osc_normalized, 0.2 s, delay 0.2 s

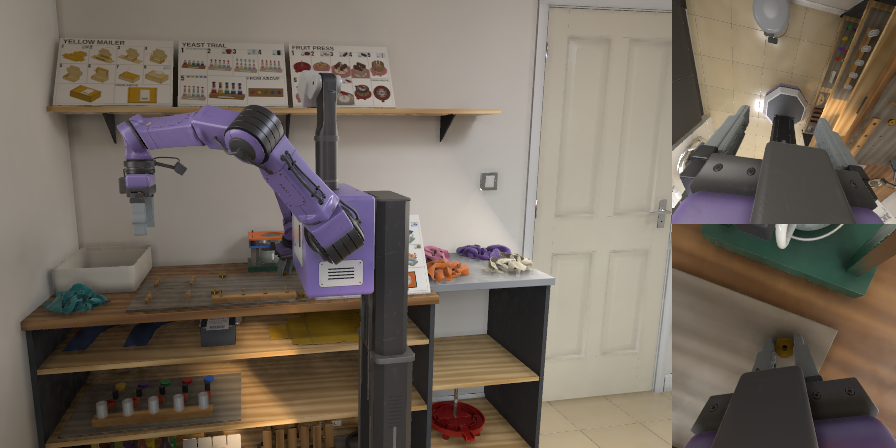R 116 -648 879, 17 -29 -94, -86 -50 0, 28. L 498 98 1208, 0 0 -100, 0 -100 0, 94. Base. Camera 273 1319 1417, -18 -97 -17, -98 18 0

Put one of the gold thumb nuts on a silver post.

[0.008, -0.006, 0.218, 0.000, 0.000, 0.000, 0.99, 0.000, 0.000, 0.000, 0.000, 0.000, 0.000, -1.00, 0.000, 0.000, 0.000]
